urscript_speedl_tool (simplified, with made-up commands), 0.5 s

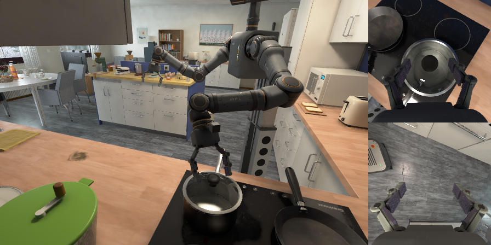R -227 287 1311, -23 95 -21, -97 -22 7, 106. L 96 366 444, 20 77 -61, -95 0 -31, 89. Camera 1428, 1 40 92, 100 -3 0

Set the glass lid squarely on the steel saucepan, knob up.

right: speedl(in_tool([0.000, 0.000, 0.000, 0.00, 0.00, 0.00]), a=5)
right: rq_move(0)
left: speedl(in_tool([0.027, 0.000, -0.104, 0.01, 0.00, 0.00]), a=5)
left: rq_move(0)
